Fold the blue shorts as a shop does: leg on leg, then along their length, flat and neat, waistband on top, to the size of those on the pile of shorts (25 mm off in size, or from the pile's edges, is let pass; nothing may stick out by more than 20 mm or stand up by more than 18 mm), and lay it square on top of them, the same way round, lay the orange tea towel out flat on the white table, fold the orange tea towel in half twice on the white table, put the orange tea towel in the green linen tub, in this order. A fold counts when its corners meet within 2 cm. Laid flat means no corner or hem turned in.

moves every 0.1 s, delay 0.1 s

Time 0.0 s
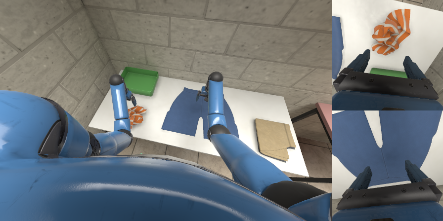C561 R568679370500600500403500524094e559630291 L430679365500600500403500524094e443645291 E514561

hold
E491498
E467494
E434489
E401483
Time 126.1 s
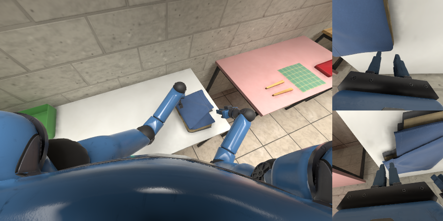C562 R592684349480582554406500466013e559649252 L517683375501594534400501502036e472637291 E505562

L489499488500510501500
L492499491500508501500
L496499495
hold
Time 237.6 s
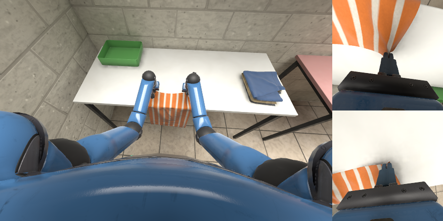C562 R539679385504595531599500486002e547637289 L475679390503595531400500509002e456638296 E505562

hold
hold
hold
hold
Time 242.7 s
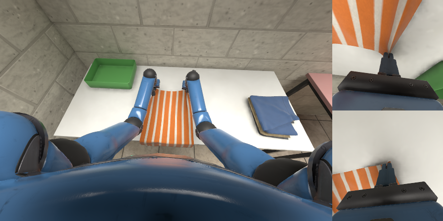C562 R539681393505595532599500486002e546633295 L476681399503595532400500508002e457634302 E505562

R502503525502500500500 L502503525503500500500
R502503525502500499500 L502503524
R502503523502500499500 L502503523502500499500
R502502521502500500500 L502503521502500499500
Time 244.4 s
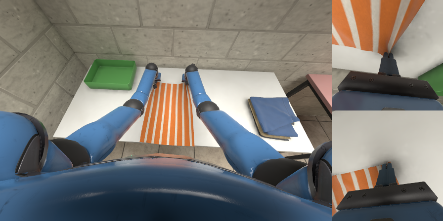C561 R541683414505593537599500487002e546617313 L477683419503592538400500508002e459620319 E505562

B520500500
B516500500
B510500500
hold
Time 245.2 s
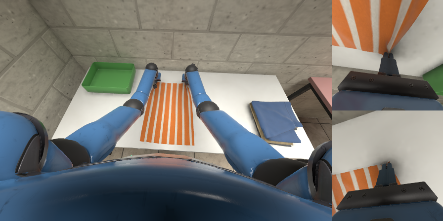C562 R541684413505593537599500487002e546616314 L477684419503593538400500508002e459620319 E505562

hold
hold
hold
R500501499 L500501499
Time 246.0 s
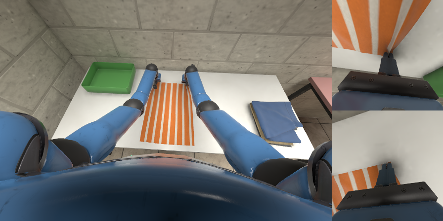C562 R541686413505593537599500487002e546616313 L477686418503593537400500508002e459620319 E505562

R500504500 L500504500
R500505499 L500505500
R500508499 L500506500
R500500500 L500499500
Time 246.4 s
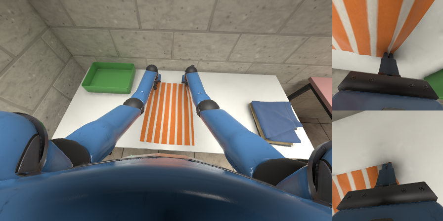C562 R541687414505593537599500487002e546615315 L477688419503593538400500508002e459619320 E505562

hold
L500500501
hold
hold
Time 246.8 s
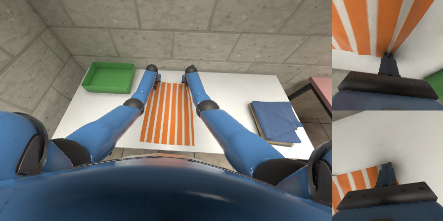C562 R541687413505593537599500487002e546615314 L477687418503593537400500508002e459619319 E505562

hold
hold
hold
R500501499 L500501500
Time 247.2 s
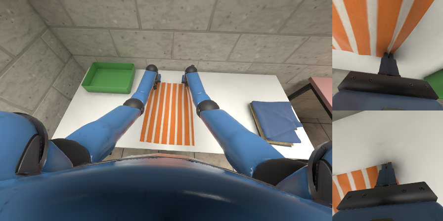C562 R541687413505593537599500487002e546615314 L477687418503593537400500508002e459619319 E505562

L500502499
L500502499
R500502500500500500510 L500503500500500500510
R500502500500500500508 L500503500500500500508
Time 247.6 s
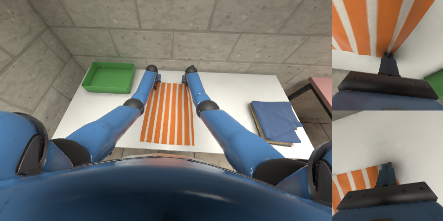C562 R541687413505593537599500487002e546616314 L477687418503592538400500508002e459620319 E505562

hold
hold
R500499501
L500501499
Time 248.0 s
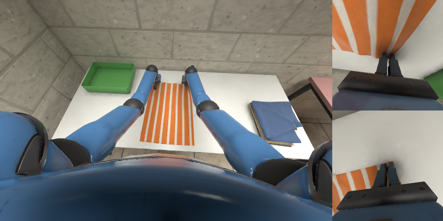C562 R541687413505593537599500487010e546616314 L477688418503592538400500508010e459620319 E505562

R500499501500500500511 L500500499499500500511
R502500500 L498501500
R504501500500500500521 L495501501500500500521
R506502499 L494502500
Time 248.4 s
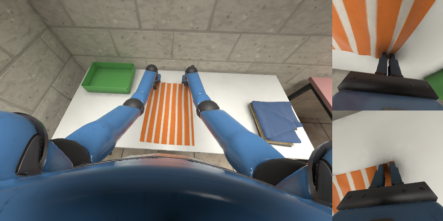C562 R542687413505593537599500487027e546616314 L477687418503593537400500508016e459619319 E505562

R506502499500500500511 L494503500500500500519
R506503499 L493503500
R506504500500500500497 L493503500
R507503500500500500490 L493504501
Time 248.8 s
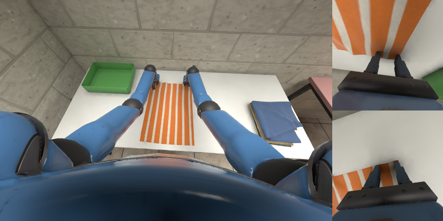C562 R544687413505593537599500487042e547616314 L474688419503593538400500508041e458620320 E505562

R507503499499500500490 L493504501
R505503499499500500490 L495504500
R502503500500500500509
hold
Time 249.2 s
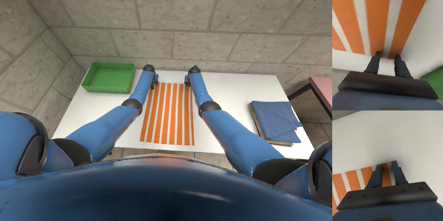C562 R546687413505593537599500487032e548617314 L473688419503593538400500508041e457620320 E505562

hold
L498504500
hold
hold
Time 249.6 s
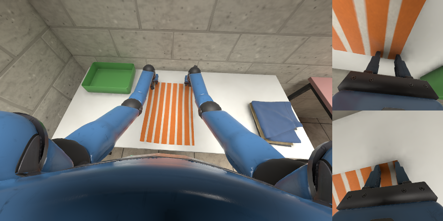C562 R546687413505593537599500487041e548617313 L473688419503593538400500508041e457620320 E505562

R500495499 L498496499
R500487498 L498488498
R500482498 L499481498
R500480497 L500480497
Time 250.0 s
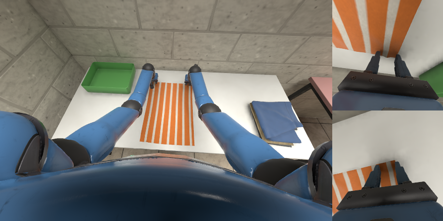C562 R546684412505593537599500487042e548619311 L472684418503593537400500508042e457621317 E505562

R500480497 L500480498
R500482498 L500482498
R500490499 L500490499
hold
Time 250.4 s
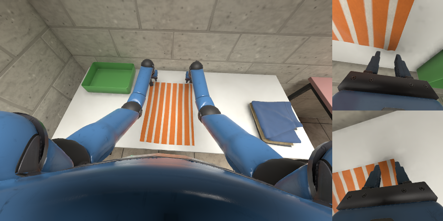C562 R546676411505593537599500487042e548621310 L472676417503593538400500508042e456623317 E505562

L500500500
hold
hold
hold
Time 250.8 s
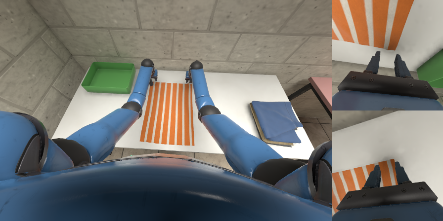C562 R546676411505593537599500487042e548621310 L472676417503593537400500508042e456623316 E505562

hold
hold
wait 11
R500508504499500500493 L500508503500500500493
R501517508499499500486 L501516507499500500486
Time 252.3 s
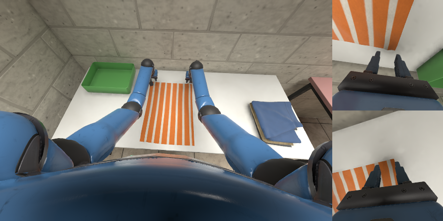C562 R546676412505593537599500487042e548621310 L472676418503593538400500508042e456623317 E505562

R502519510499498500500 L501519509
R502518509 L500517509499500500500
R501510504 L500510505
R500503500500500500500 L500502501
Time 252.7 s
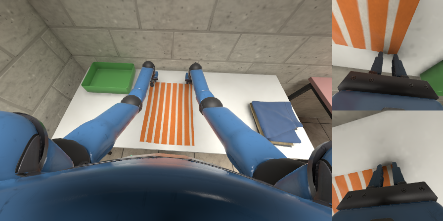C562 R547685415504593535599500489028e548613316 L472685421503593536400500508028e457617321 E505562

R500499499
hold
hold
hold
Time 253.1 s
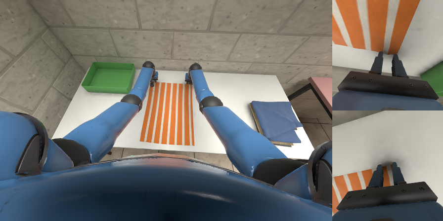C562 R547685415504593535599500489028e549612317 L472685421503593536400500508028e457616323 E505562

hold
hold
hold
L500499500
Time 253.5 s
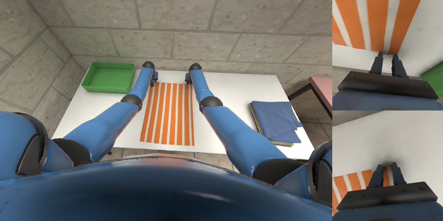C562 R547685415504593535599500489028e549612317 L472685421503593536400500508028e457616322 E505562

hold
hold
hold
R500501500 L500501500
R500503499 L500503499
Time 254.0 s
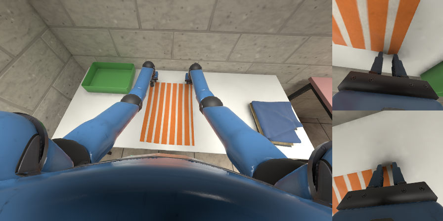C562 R547685415504593535599500489028e549612317 L472685421503593536400500508028e457616322 E505562

R500504499 L500504499
R500505499 L500505499
R501505500 L500505500
R501505499 L499505500
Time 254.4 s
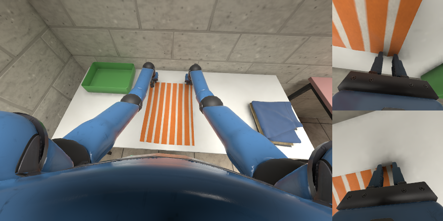C562 R547687415504593535599500488028e549612317 L472687421503593536400500508028e457616323 E505562

R500505499 L499505499
R500507499 L500506499
R500500500 L500500500
hold
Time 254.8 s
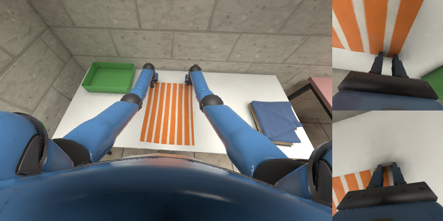C562 R547688416504593536599500489028e549610319 L472688422503593537400500508028e457615324 E505562

hold
hold
hold
hold
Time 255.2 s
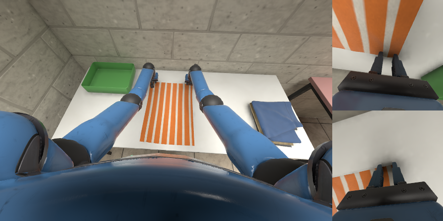C562 R547687415504593535599500489028e549611318 L472687421503593536400500508028e457615323 E505562

hold
R500502500 L500502500
L500504500
R500503499 L500505500
R500503500500500500495 L500506500500500500495
